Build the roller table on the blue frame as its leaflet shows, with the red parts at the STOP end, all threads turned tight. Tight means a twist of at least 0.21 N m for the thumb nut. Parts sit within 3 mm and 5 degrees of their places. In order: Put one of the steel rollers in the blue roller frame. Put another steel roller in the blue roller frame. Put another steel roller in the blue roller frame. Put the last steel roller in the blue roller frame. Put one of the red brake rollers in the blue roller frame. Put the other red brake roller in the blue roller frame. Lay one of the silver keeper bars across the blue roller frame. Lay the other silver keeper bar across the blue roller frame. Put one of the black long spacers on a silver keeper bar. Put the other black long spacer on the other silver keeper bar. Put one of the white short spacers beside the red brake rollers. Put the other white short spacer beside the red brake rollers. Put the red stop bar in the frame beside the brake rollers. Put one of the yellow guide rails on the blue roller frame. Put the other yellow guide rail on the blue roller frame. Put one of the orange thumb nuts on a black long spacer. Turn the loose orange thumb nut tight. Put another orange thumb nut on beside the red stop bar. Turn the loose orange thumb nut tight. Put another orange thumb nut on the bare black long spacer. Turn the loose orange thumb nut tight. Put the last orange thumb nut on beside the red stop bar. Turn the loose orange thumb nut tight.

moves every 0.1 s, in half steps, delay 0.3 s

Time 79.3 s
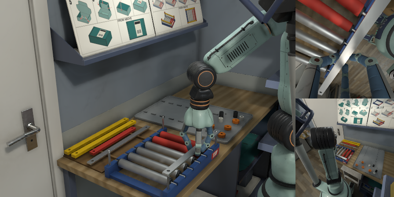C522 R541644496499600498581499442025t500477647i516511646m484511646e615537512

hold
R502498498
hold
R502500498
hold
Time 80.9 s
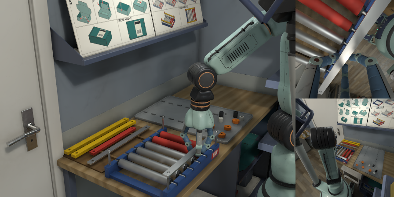C522 R542646496499600498581499442026t500476647i516510646m483510646e614537513

R504534498
R502524500
R502516500
hold
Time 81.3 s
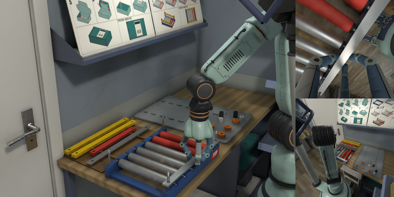C522 R542655496500600498582499442026t500476647i516510646m483510645e607537511

hold
hold
Rt500504499i500498500m500499500
Rt500501500i499500500m500500501
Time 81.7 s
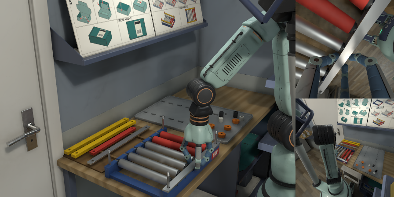C522 R542657496500600498581499442026t500476647i516510646m483510645e606537511

Rt500498500i502501500m498501500
Rt500496500i504502500m496502500
Rt500496500i505502500
Rm496502500
Rt500500499i504502500m497502500
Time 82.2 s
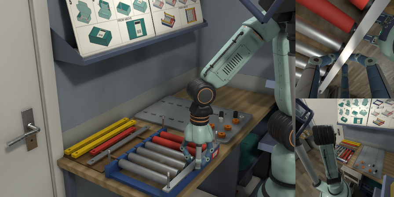C522 R542657496500600498581499442029t500473648i517511646m482511646e606537511

Rm497502500
R500494500i503501500
R500484500i502501501m498501501
R496476498500504500500t500495500i506503501m494503501
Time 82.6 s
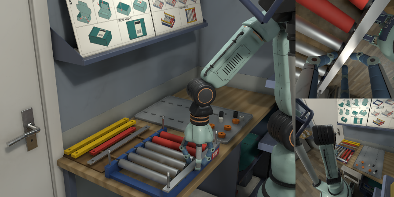C522 R542657496500600498581499442037t500471647i522513646m478513646e606537511

R492474496500512500500
R479474491500526500500
R461472486500546498500
R439474482498566498500
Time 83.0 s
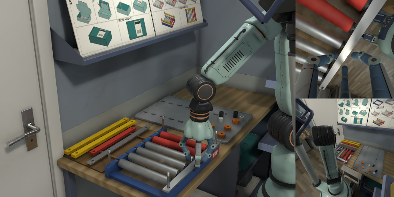C522 R541653495500600498579499439046t500468647i527515647m473515647e608537512

R417478479498584498500
R403484478500594498500
R395492478500598498500
R399502480500594498500
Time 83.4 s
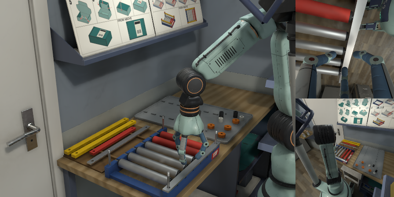C522 R528647492501600498542498409050t500467647i528516647m471516647e600538510

R409512485502586500500
R425518492502574500500
R444522497502558502500
R460522500502542502500
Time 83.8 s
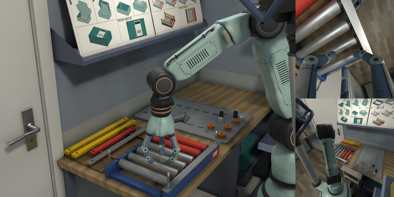C522 R509647488502600498481499402050t500467647i528516647m471516647e585542507

R476516499500528502500
R488510501500516502500
hold
hold
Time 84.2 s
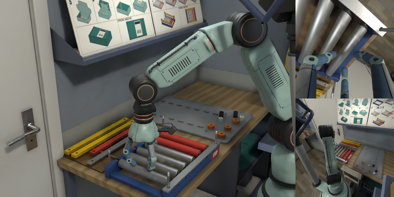C522 R497652487501600500443500418050t500467647i528516647m471516647e572548504

hold
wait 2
R500508498
R500518498
R500528498
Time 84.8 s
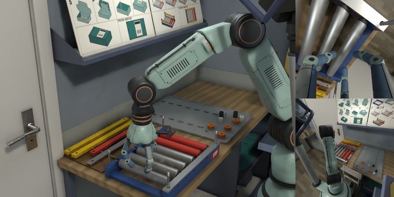C522 R497652487500600500441500419050t500467647i528516647m471516647e572549504

R500532500
R500528500
R500518500
R500508500
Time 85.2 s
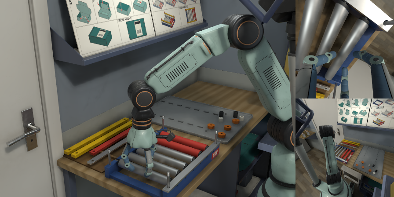C522 R497656486500600500441500419050t500467647i528516647m471516647e570549504

hold
hold
Rt500505500i495497500m505497500
hold
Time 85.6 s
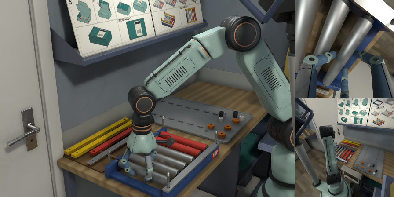C522 R497660487500600500441500419050t500467647i528516647m471516647e568551504

Rt500505500i495497500
Rt500499500i495497500m505497500
Rt500503499i497498499m503499499
Rt500507498i493496497m507496497
Rt500512496i490494495m510494495
